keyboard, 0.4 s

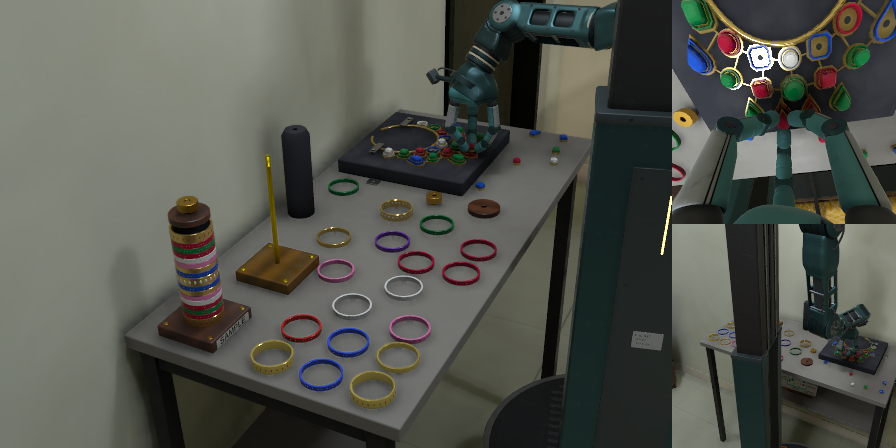R 233 683 1503, 0 100 0, 93 0 37, 12, tips 0 -15 152, 12 7 152, -13 7 152. Base. Camera 739, -2 49 87, 100 5 0

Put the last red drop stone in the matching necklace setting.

> f7 x12
